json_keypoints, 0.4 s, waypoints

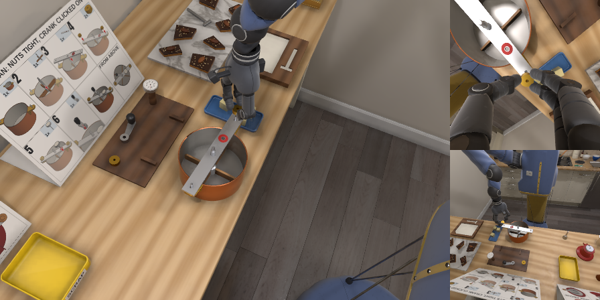R 702 -121 142, -1 0 -100, 77 -64 -1, 15, tips 0 -18 176, 15 18 178, -15 20 178. Camera 467 454 901, 22 -50 -84, -86 -50 7
{"arm": {"points": [702.8, -120.9, 262.4, 688.1, -110.2, 142.5, 715.0, -132.5, 142.3], "thumb": [0.0, -18.1, 176.1], "index": [15.2, 18.4, 177.5], "middle": [-15.2, 20.1, 177.8]}}

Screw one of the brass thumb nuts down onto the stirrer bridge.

{"arm": {"points": [703.9, -118.1, 253.5, 695.2, -112.0, 133.5, 710.6, -124.8, 133.4], "thumb": [0.0, -10.0, 173.0], "index": [15.2, 11.6, 175.0], "middle": [-15.2, 12.3, 175.5]}}
